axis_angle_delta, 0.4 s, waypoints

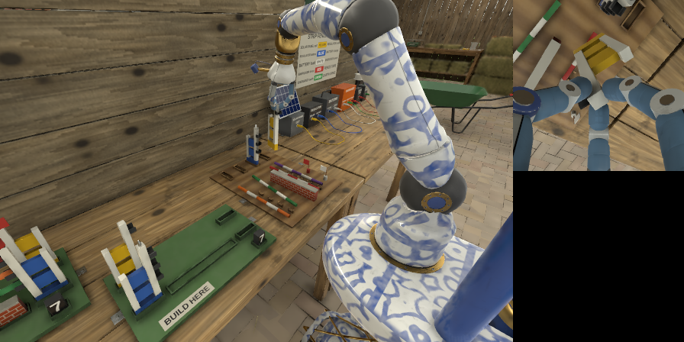R 581 -130 1151, 21 -7 -98, 13 -99 10, 12, tips 0 -15 146, 11 6 146, -12 8 147. Base. Camera 37 543 1407, 59 -61 -53, -72 -69 0

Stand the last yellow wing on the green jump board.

position: -6.0 7.1 2.3; rotation: 0.01 0.10 -0.99 17.7; gripper: 0.0; thumb: 0.0 0.5 -0.2; index: -0.5 -0.2 -0.3; middle: 0.6 -0.6 -0.4
base: 0.0 0.0 0.0
